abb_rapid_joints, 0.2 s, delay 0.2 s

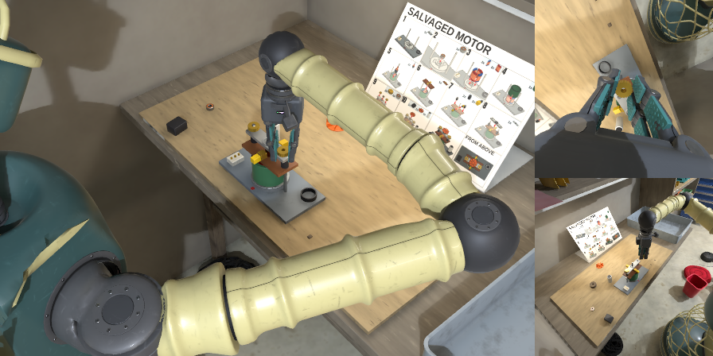R joints 102 49 93 121 -77 -96 -133, 602 -143 188, 0 0 -100, -44 90 0, 24. Torso joints 593. Base. Camera -227 -681 1068, 58 41 -70, 55 -83 -3
MoveAbsJ [102.1,48.9,93.0,121.3,-76.9,-95.9,-133.1], vmax, fine, tool0;
g_MoveTo 23.9;
Set_torso [592.5];
Set_base [0.0,0.0,0.0];

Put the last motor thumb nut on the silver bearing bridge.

MoveAbsJ [102.1,47.8,92.5,119.7,-77.1,-95.7,-133.6], vmax, fine, tool0;
g_MoveTo 0.0;
Set_base [0.1,0.0,0.0];
